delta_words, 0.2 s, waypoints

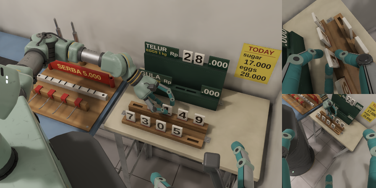R 86 422 176, -9 66 74, 97 21 -7, 142, tips 0 -82 147, 71 41 147, -71 41 147. L 60 759 627, 70 65 -30, -40 0 -92, 28, tips 0 22 147, 19 -11 147, -19 -11 147. Base. Camera 836, -4 74 67, 100 5 0

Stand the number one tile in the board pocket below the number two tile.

R right 0 L left 1 down 3 away 1 tipaway 0 close 10t500495500i495503500m505503500 B500500500
